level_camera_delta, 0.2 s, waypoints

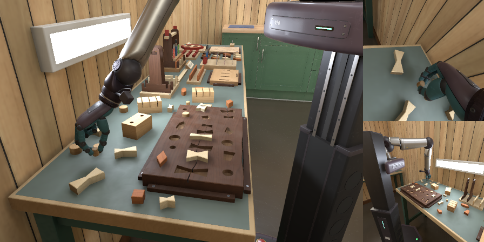R -245 387 627, 0 100 0, -92 0 -40, 10, tips 15 35 123, 24 61 125, 7 59 124, -10 42 57, -22 40 52. Base. Camera 429, 0 43 90, 100 1 0

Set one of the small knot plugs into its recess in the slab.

R543466503500500500490t501509497i500495498m500496498r500500500l500500500
